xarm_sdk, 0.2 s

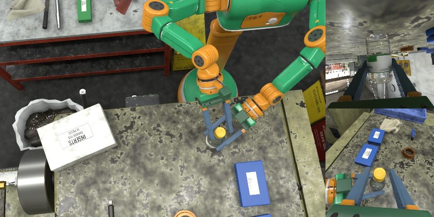R 500 -209 177, 74 18 -65, 23 -97 -1, 47. L 503 -212 64, 47 -80 -38, 86 51 1, 52. Camera 670 -399 1063, -28 3 -96, 10 99 1
right.set_servo_cartesian([499.9, -208.8, 176.6, -179.4, -49.5, 12.9])
right.set_gripper_position(494)
left.set_servo_cartesian([503.3, -211.5, 64.3, 178.7, 67.9, 119.4])
left.set_gripper_position(548)

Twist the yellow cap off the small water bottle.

right.set_servo_cartesian([500.3, -208.3, 176.8, -179.4, -49.5, -3.1])
left.set_servo_cartesian([503.2, -211.4, 64.2, 178.9, 67.9, 119.7])
left.set_gripper_position(503)
